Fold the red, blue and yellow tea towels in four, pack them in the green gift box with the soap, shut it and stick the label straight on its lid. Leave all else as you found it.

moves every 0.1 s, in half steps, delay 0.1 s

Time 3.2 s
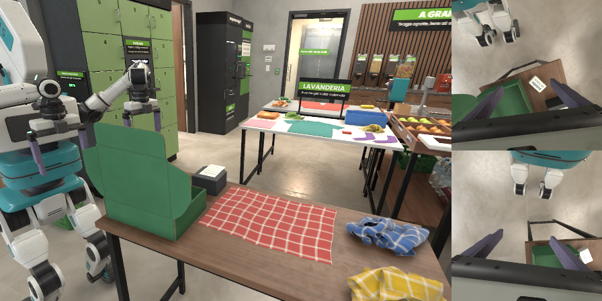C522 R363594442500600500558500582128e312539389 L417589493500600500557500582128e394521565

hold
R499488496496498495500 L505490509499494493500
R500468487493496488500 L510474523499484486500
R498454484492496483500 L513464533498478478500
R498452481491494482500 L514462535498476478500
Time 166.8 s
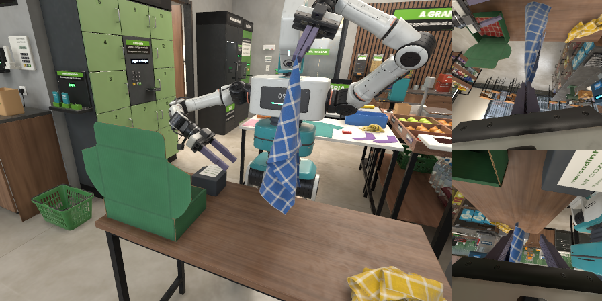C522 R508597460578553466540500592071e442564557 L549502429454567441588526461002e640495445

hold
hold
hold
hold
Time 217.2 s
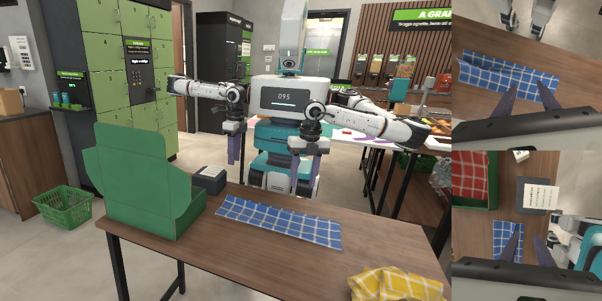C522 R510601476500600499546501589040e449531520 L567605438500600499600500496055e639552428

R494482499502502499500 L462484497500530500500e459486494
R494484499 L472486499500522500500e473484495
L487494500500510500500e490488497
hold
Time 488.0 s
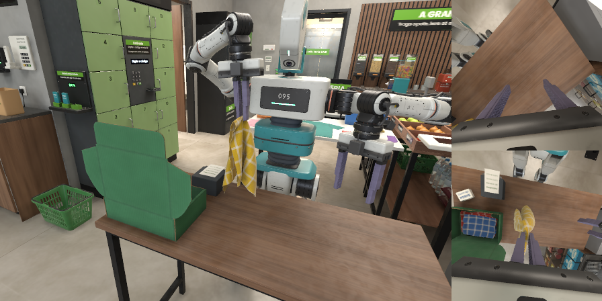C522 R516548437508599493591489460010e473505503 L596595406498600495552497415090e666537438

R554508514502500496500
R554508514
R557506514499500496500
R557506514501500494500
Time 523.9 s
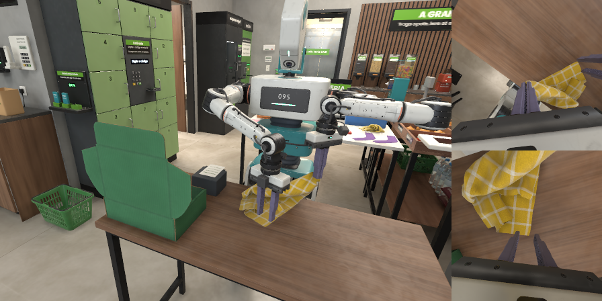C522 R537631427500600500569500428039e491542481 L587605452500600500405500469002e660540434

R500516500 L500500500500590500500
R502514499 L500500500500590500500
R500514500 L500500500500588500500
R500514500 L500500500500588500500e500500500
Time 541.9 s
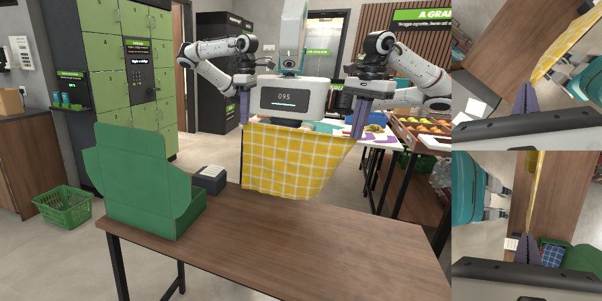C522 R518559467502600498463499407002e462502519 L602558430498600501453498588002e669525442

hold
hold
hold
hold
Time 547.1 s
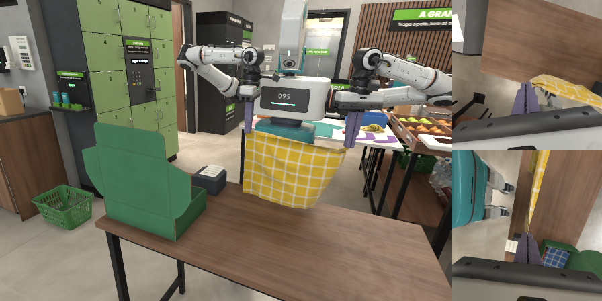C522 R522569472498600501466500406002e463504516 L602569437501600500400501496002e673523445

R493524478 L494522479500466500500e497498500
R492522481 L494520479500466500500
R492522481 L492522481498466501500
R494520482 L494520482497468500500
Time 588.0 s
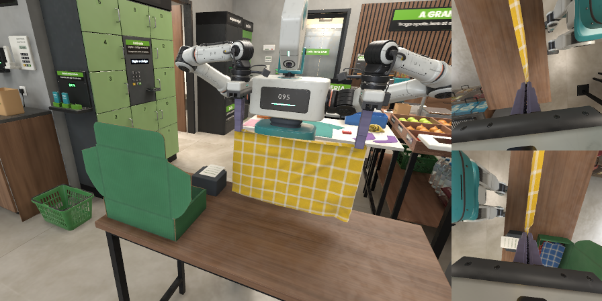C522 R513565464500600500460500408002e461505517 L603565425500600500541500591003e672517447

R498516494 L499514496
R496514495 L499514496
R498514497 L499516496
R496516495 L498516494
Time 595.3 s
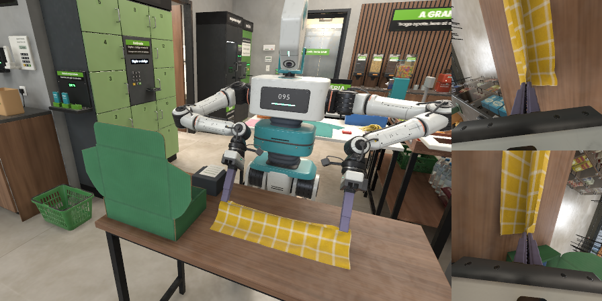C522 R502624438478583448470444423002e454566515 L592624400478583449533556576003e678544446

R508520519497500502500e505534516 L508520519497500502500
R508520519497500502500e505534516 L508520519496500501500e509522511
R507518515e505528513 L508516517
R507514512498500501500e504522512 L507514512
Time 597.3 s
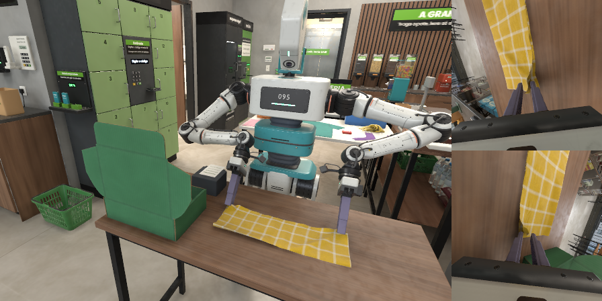C522 R506634448476581446472441424021e459587526 L597634411477581446534559573021e683554452

R504500505503498500500e507512505 L502500506502502499500
R503500508503498500500e506512508 L502498506502502496500
R508498517509498498500e508514507 L508498517508502494500
R511496524513496497500e506508501 L511498527512504493500
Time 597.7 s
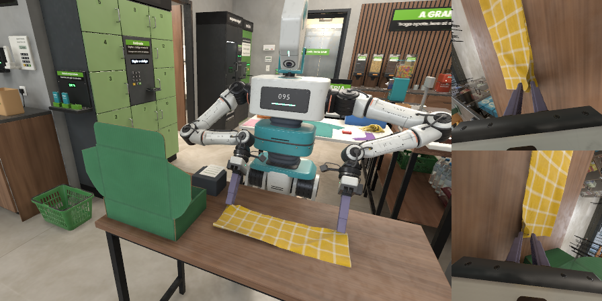C522 R507634450478583449473444421021e461590527 L598634413478583449536556575021e683553452

R513496530515496496500 L513496530514504492500
R513494530516496495500 L513494530514504492500
R513494530516496495500 L513494530514504492500
R515492529518494496506 L514494527515506490505
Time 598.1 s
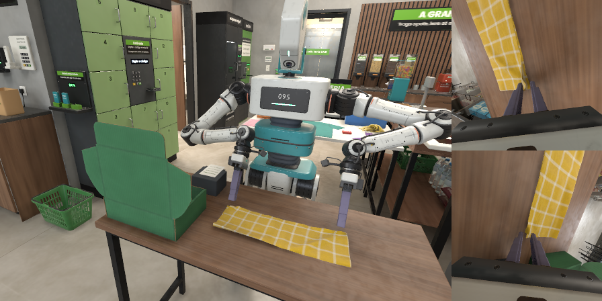C522 R509633456482588457474454415021e461590527 L600633419481588457541547578021e684552453

R516482518519490498500 L512486519516512488500
R517468502520484497510 L511478507515518486510
R518462496522480496500 L510474503516520485500
R519462498520478497504e504470456 L510472503517520486504
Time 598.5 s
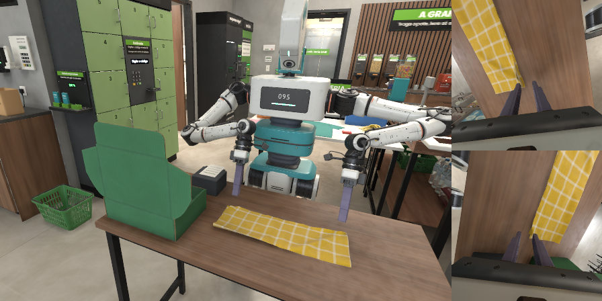C522 R514627459489595471484469406031e463587519 L603628422487595471555531577031e685549453

R519460498520478497500e501458453 L508472504517522486500
R517460499520480497505e501450453 L510472503516522488505
R516460498520480497500e501446456 L510472503516522488500
R518462496520478497504e504444456 L510472503515522486500
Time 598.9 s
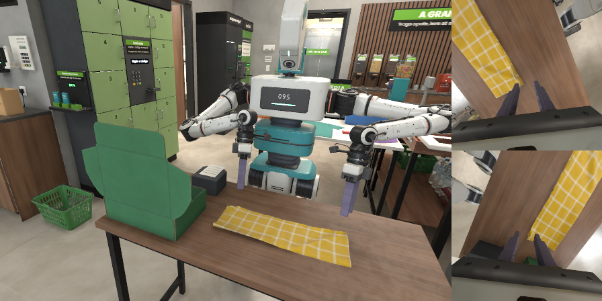C522 R518618459494599485499485401040e463576509 L605622423493599485570516570040e683547451

R520472484514476499500e505448461 L509474495510526490500
R522484473506472501505e507452467 L507474487506530495500
R522486470503470500500e508454471 L508474484503532498500
R522486470503470500504e511454471 L506476485500534497503
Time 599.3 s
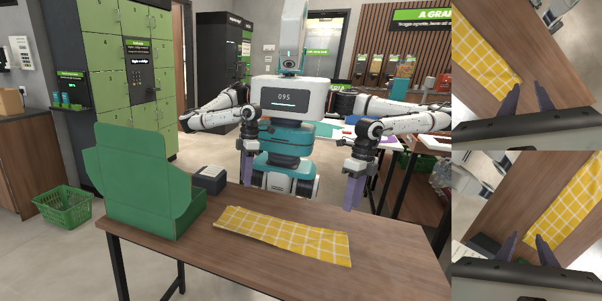C522 R522614454496600491517492402049e464568503 L607617421495600492583508556040e681545449

R522488470503470500500e512454473 L506476485500532497500
R523488467503470500505e517462474 L506476482502532496504
R523486467502470499500e522474476 L506476482502532496500
R521488468502470499504e523482477 L506476482500532497506
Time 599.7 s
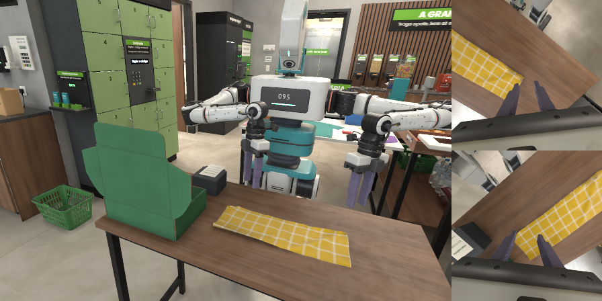C522 R527611447498600493539494408058e468558496 L608611418496600494594506533043e681544449

R521488468503470500500 L506476485500532497500
R521488468503470500505 L506474485502532496500
R522486470503468500500 L506474482502532496500
R522488470503468500504 L506476482503532498500
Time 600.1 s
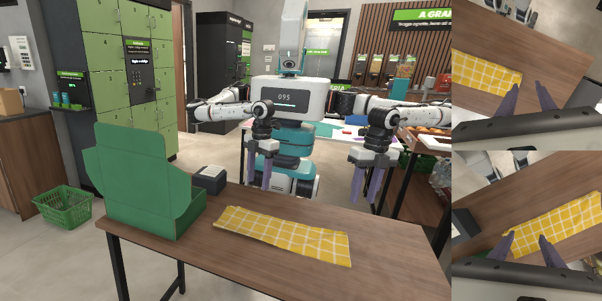C522 R532607440500600496563497422067e475554490 L610605414497600496600503506046e680542448

R521488468501470502500 L508476484502532499500
R521488468501470502504 L508476484500532497503
R522486470503470500500 L508474484502534496500
R521486468503470500505 L506474482502534496504
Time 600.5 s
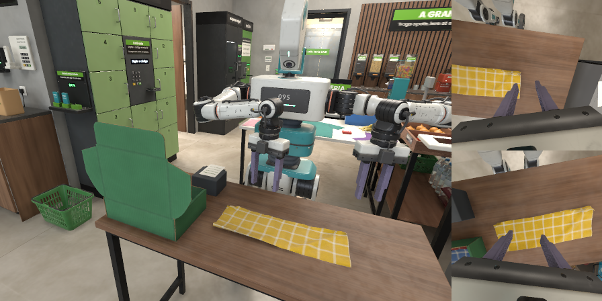C522 R537605433500600498579499439075e483551485 L611599410498600498598501480046e678541446

R521488468502470499500 L505476483500532497500
R519490472502472499500 L506478485500528497500e493488495
R512492483500484500500 L504486492502518499500
R503498495498494501500
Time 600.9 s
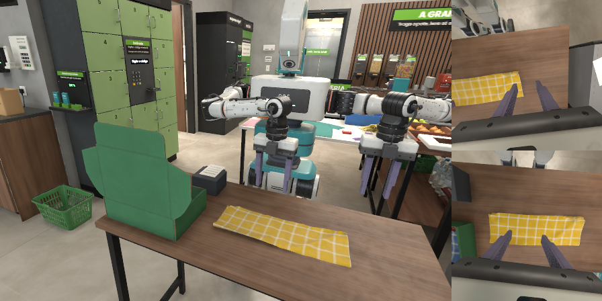C522 R540602427500600500589500454080e489548482 L612595407499600499592500462050e677540445

L500500500
R499500498
hold
R502504499
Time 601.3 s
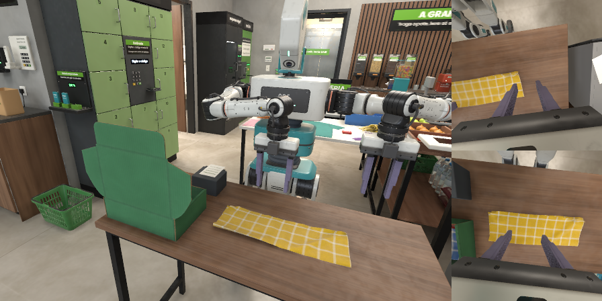C522 R541602427500600499590500455080e490548482 L613595407500600500592500460050e677539445

R506524488
R510548477500498500503
R513558472502496499500
R513558472502496499500
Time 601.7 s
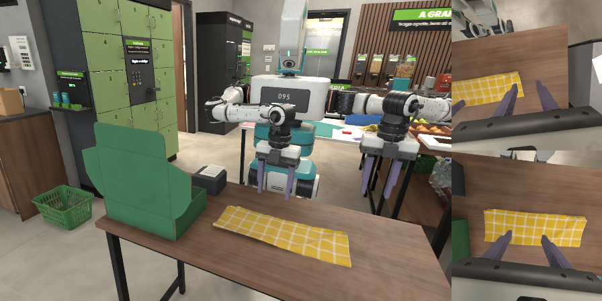C522 R542609424500600500590500456080e493550481 L613595407500600500592500461050e677539445

R513558472500496500500
R513558472498496501500
R513558472498496501500
R513556475500496500500
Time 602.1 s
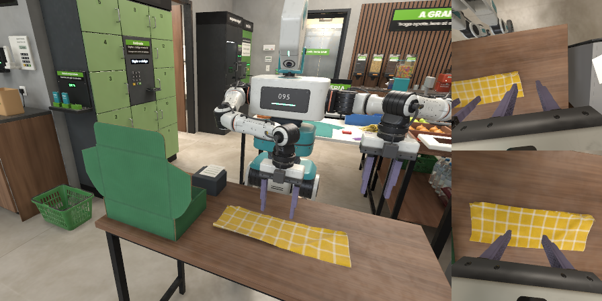C522 R545624417500600501591500459083e504557479 L613595407500600500592500461050e677539445

R508544484
R502532493
R500526500
R500526500
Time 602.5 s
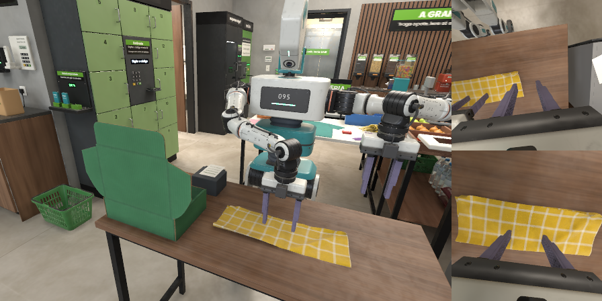C522 R546632415500600501592500460083e509559479 L613595407500600500592500461050e677539445

R500526500e501506502
R500526500
R500514500
hold
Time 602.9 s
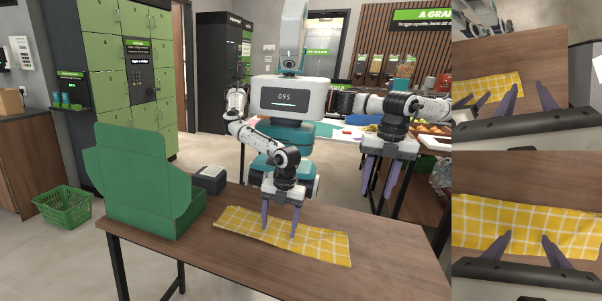C522 R546637415500600501592500460083e510561479 L613595407500600500592500461050e677539445

hold
R500500500
R500504500
R500510500
R500510500
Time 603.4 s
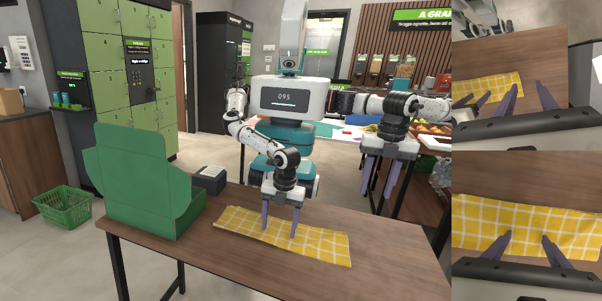C522 R546638415500600501592500460083e510562479 L613595407500600500592500461050e677539445

R500510500
R499510498
R500510500
R500512500
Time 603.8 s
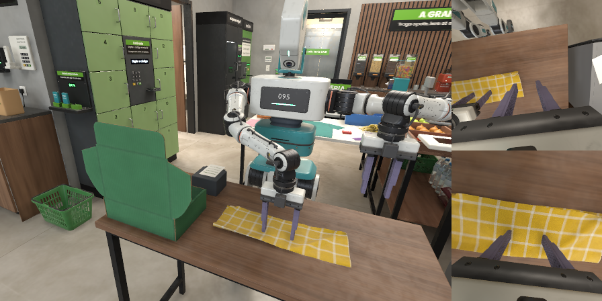C522 R547639415500600500592500460083e510563480 L613595407499600500592500461050e677539445

R500512500500500500494
hold
R500510500
hold
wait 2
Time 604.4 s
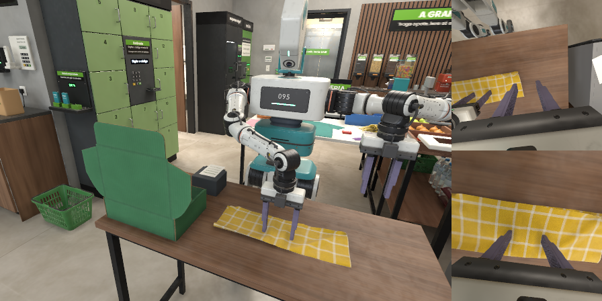C522 R547639415500600500592500460077e510563480 L613595407500600500592500461050e677539445

R498510501500500500493
hold
R498510501502500499492
hold
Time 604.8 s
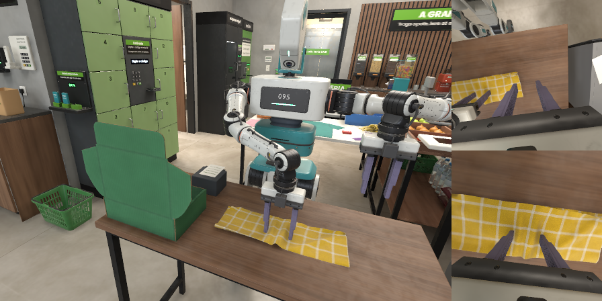C522 R547639415500600500592500461071e510563480 L613595407500600500592500461050e677539445

R498512501500500500493
hold
R498510501500500500493
hold
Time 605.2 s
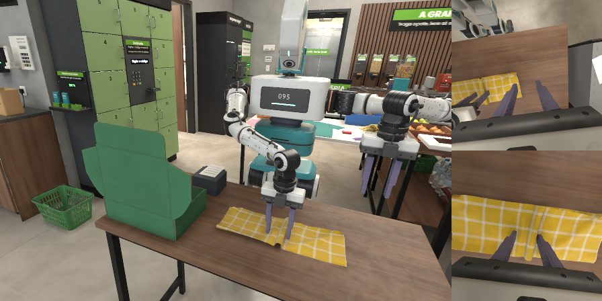C522 R547639414500600500592500461056e510563480 L613595407500600500592500461050e677539445

R498512501502500499492
hold
R498512501500500500493
hold
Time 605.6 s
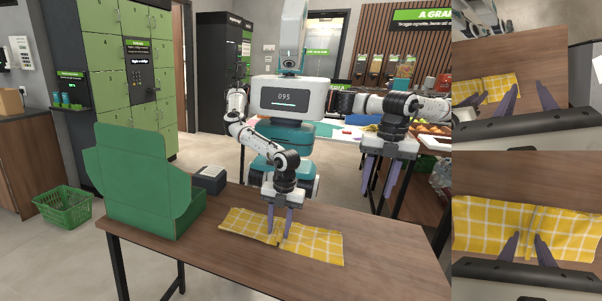C522 R547639414500600500592500461042e510563480 L613595407500600500592500461050e677539445

R500510503502500499493
R500512503
R500512503501500502497
hold
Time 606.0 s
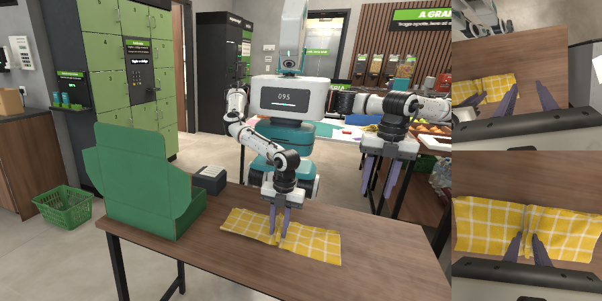C522 R546639414500600500592500461029e510563480 L613595407500600500592500461050e677539445

R500512503502500499495
hold
R498512501502500499492
hold
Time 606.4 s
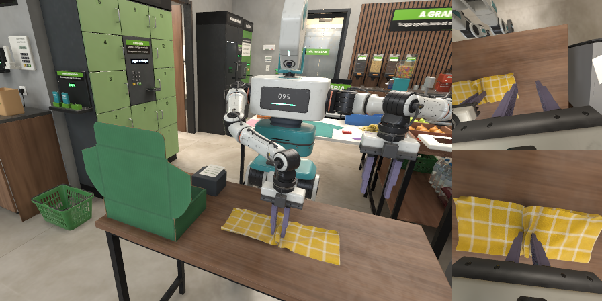C522 R547639414500600500592500461022e510563480 L613595407500600500592500461050e677539445

R498512501501500502494
hold
R500512503500500500494
R500512503502500499494
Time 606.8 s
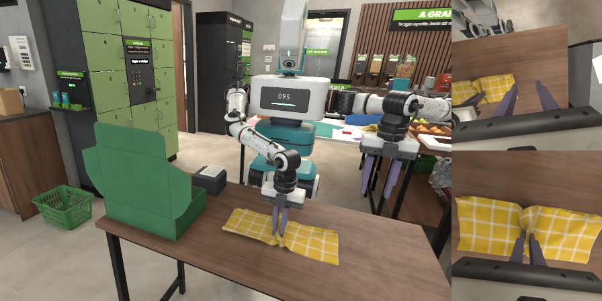C522 R547639414500600500592500461011e510563480 L613595407499600500592500461050e677539445

R498512501502500499494
R498512501500500500494
R500512503500502500495
hold
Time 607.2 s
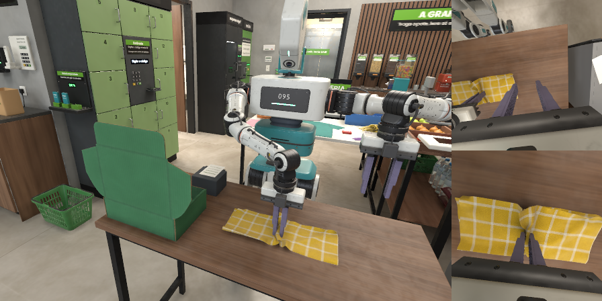C522 R547639414500600499592500461011e510563480 L613595407500600500592500461050e677539445

hold
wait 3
R500506500
R498508501
R500508503
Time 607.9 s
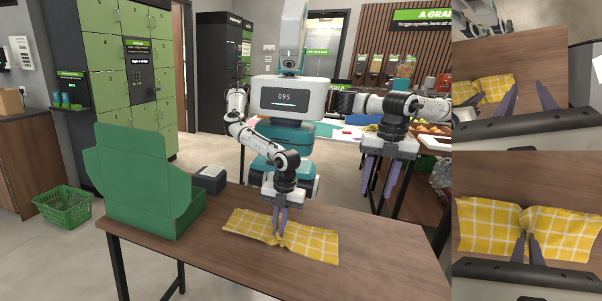C522 R547639414500600500592500460011e510563480 L613595407500600500592500461050e677539445

hold
R500506503
hold
R498504501
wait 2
R500504503502500499510
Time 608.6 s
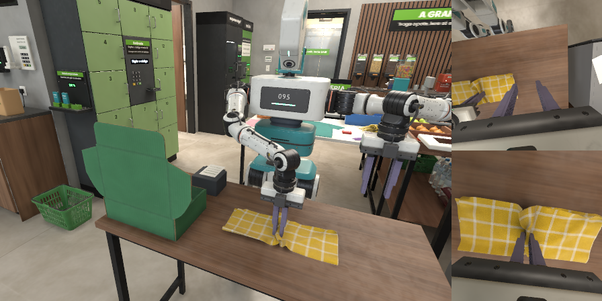C522 R547639414500600500592500460011e510563480 L613595407500600500592500461050e677539445

R500502503502500499517
R500498503
R501496502501500502511
R504496505
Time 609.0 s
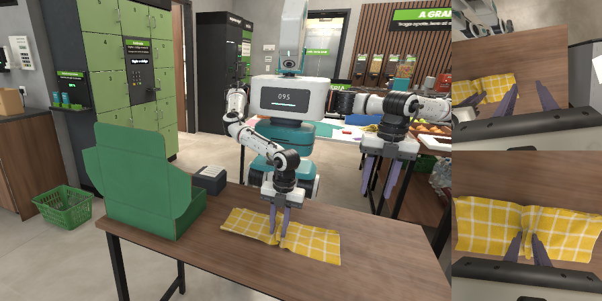C522 R546639415500600500592500460033e510563480 L613595407500600500592500461050e677539445

R507496512
R507498515
R508500514
R506502508
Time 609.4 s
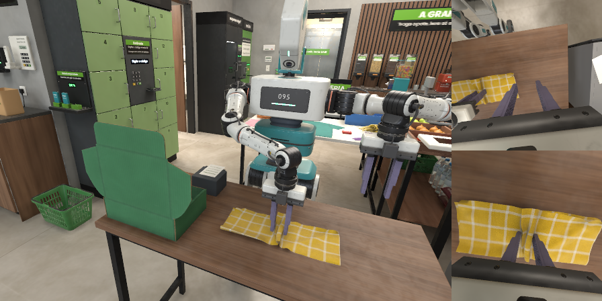C522 R548638418500600500592500460032e508563480 L612595407500600500592500461050e677539445

hold
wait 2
R500502500
R500506500
R500510500
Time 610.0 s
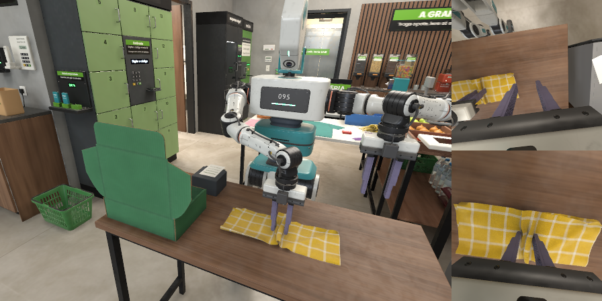C522 R549639418500600501592500460032e508564480 L613595407500600500592500461050e677539445

R500510500
R500512500
hold
R500510500500500500495
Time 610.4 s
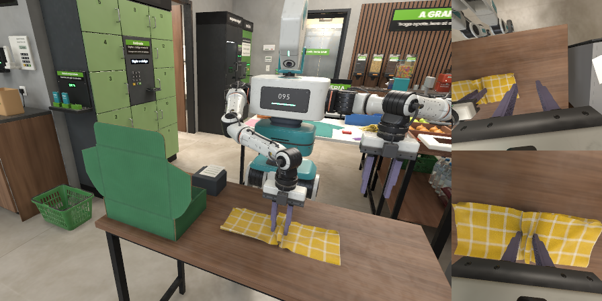C522 R549639418500600500592500460032e508564480 L613595407500600500592500461050e677539445

hold
hold
R498508501
R498508501
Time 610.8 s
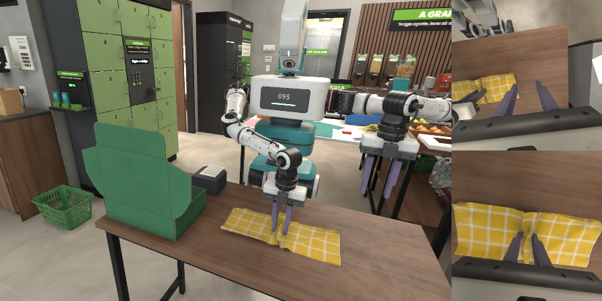C522 R549639418500600500592500460028e508564480 L613595407500600500592500461050e677539445

hold
R498508501500500500493
hold
R498510501
hold
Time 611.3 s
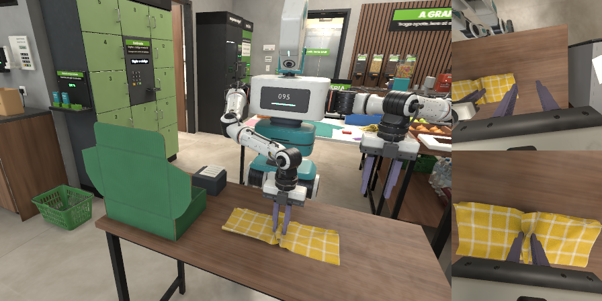C522 R549639418500600500592500461021e507564480 L613595407500600500592500461050e677539445

R498510501500500500493
hold
R498508501503500500497
hold
